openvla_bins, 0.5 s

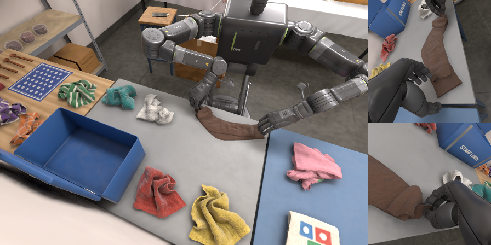R 75 -89 892, -4 51 86, -78 53 -34, 0, tips 18 45 122, 23 59 126, 4 56 124, -13 52 122, -28 54 109. L 381 20 775, 0 55 84, 100 -1 0, 55, tips 14 -12 125, 21 -82 125, 4 -82 126, -13 -82 122, -28 -85 109. Base. Camera 1514, 0 -54 -84

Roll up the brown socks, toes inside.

133 129 115 150 113 137 0 128 128 128 128 128 128 128 128 128 128 128 128 128 128 128 128 128 128 128 128 128 147 128 128 128 128 128 128 128 128 128 128 128 128 128 128 128 128 128 128
